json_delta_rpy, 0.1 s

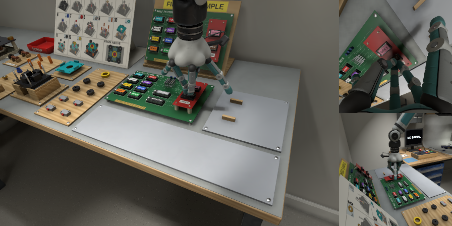R 637 106 61, -1 3 -100, -96 -27 0, 0, tips 0 -8 147, 102 -33 138, 7 3 149, -6 2 150, -103 -33 138. Camera 269 -257 406, 48 60 -64, 74 -67 -7

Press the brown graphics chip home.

{"arm": {"position": {"x": -0.4, "y": -0.2, "z": 1.0}}}
